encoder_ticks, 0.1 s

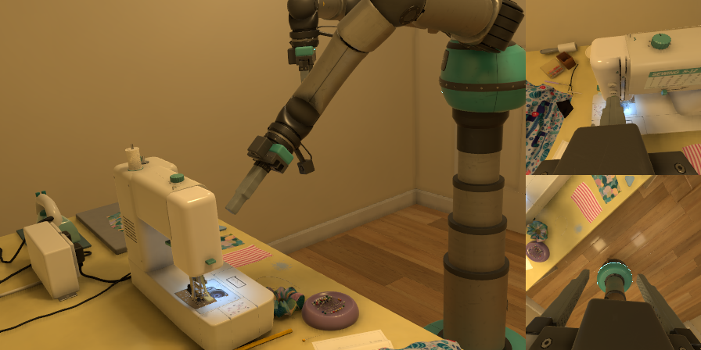R joints 99 11 -90 87 -81 92 -104, 398 49 345, 0 0 -100, 0 -100 0, 80. L joints -63 129 22 100 38 -54 125, 501 442 237, 54 54 -65, 71 -71 0, 0. Torso joints 318. Camera 242 1353 590, 20 -93 -30, -98 -19 -9
3180,2169,1024,3036,1129,3098,869,80,1333,3521,2301,3183,2477,1429,3465,0,318

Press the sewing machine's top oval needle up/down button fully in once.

3180,2169,1025,3037,1129,3098,870,80,1341,3519,2300,3200,2475,1418,3468,0,318
